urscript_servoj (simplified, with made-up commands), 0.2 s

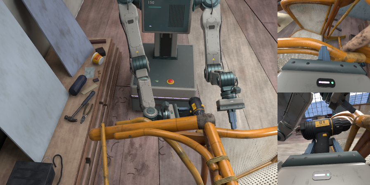R joints 52 -16 37 75 -89 -89, 706 154 339, -19 98 -9, 98 19 -2, 53. L joints 44 6 85 -4 -75 9, 827 323 415, 80 17 -57, 21 -98 1, 0. Torso joints 283. Camera 1728 25 1475, -71 -9 -70, -10 99 -3
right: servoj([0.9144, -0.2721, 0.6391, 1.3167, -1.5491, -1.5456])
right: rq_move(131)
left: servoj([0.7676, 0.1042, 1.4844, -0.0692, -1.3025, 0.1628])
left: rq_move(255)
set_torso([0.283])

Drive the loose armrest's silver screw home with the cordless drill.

right: servoj([0.8802, -0.2750, 0.7052, 1.3073, -1.5628, -1.5154])
right: rq_move(153)
left: servoj([0.7689, 0.1034, 1.4449, -0.0681, -1.2671, 0.1662])
